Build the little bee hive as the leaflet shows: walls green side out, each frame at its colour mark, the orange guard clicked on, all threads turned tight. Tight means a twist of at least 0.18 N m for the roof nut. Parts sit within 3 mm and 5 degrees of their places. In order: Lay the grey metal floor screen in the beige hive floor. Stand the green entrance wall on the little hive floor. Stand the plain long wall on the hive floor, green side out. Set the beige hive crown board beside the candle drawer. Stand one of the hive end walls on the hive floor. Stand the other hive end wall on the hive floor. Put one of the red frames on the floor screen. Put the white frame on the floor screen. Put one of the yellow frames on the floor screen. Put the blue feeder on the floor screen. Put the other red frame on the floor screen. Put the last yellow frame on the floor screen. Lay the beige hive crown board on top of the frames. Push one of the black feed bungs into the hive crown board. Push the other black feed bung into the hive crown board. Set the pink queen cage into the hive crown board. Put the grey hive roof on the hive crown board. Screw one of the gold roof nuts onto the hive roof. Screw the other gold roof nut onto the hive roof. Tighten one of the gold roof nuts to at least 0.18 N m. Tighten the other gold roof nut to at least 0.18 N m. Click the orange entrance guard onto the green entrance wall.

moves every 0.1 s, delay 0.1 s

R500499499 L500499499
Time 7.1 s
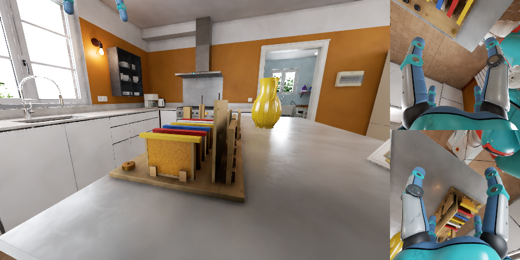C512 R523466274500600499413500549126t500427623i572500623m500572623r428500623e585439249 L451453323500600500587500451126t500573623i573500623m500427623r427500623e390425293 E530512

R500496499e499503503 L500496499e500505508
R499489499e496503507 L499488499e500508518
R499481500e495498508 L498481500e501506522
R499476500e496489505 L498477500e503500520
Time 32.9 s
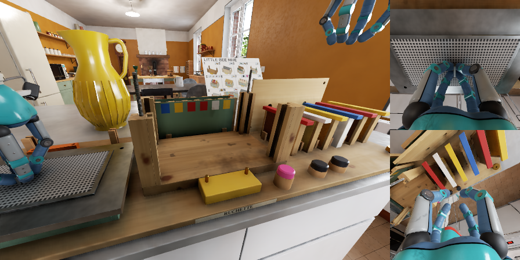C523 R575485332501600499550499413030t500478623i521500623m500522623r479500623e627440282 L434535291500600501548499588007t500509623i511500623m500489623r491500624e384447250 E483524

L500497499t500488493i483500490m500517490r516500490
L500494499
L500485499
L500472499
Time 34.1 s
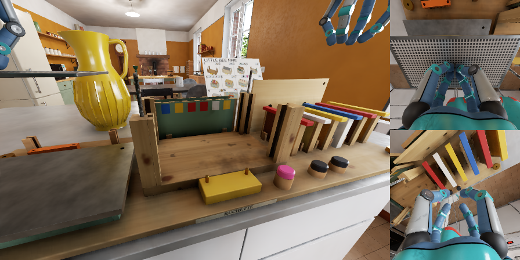C523 R575485332501600499550499413030t500478623i521500623m500522623r479500623e627440282 L441495294499600502549499587004t500508623i509500623m500491623r492500623e388430243 E483524

L539488519e535495523
Re499497499 L525494512500501500500e523498515
L513497506
hold
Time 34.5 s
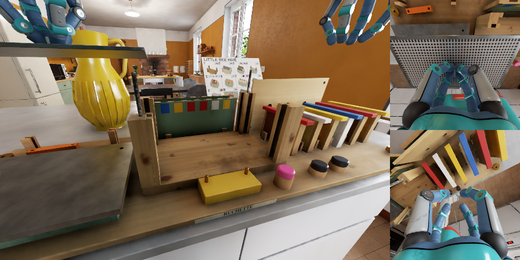C524 R575485332501600499550499413030t500478623i521500623m500522623r479500623e627439282 L455491302499600500550500587004t500508623i509500623m500491623r492500623e402427253 E483524

hold
hold
hold
R503498500 L503498500 B500503495
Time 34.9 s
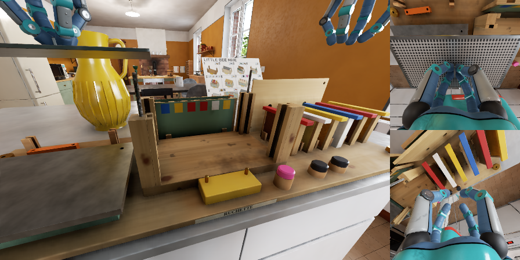C524 R575485332501600499550499413030t500478623i521500623m500522623r479500623e627439282 L456491302499600501550500587004t500508623i509500623m500491623r492500623e403427254 E483524

L503498500 B498503484
R502499499 B497503472
R502498496 B497502471
B498500482
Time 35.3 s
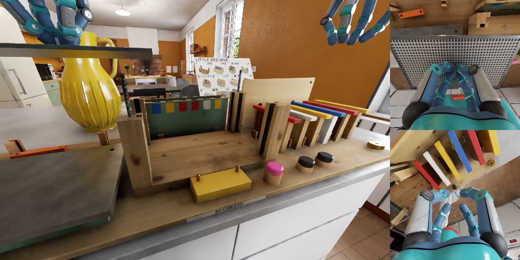C523 R576485332501600499550499413030t500478623i521500623m500522623r479500623e626439283 L457490302499600501550500587004t500508623i509500623m500491623r492500623e403427253 E483524

R499499501
hold
R500499499
hold
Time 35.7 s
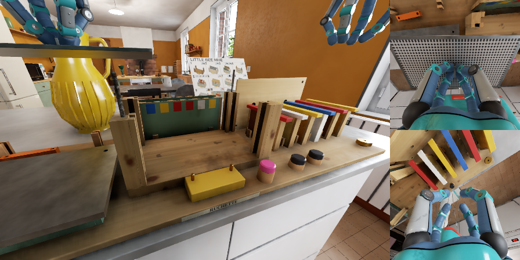C524 R576485332501600499550499413030t500478623i521500623m500522623r479500623e627439281 L457491302499600501550500587004t500508623i509500623m500491623r492500623e403427254 E483524

Li484501491m501515492r515501491
Li484501491m501515492r515501491
Li484501491m501515492r515501491
Li484501490m501515491r515501490
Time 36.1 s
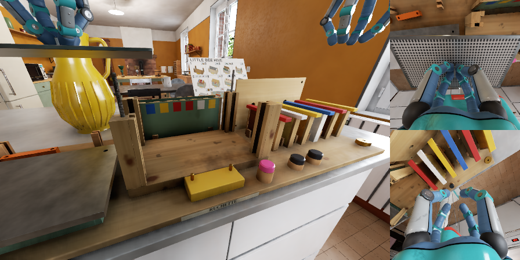C524 R576485332501600499550499413030t500478623i521500623m500522623r479500623e627439282 L457491302499600501550500587004t500508623i509500623m500491623r492500623e403427254 E483524

Li484501490m501515491r515501490
Li484501490m501515491r515501490 B500500500
Li484501491r515501491
Li484502491m501515492r515501491
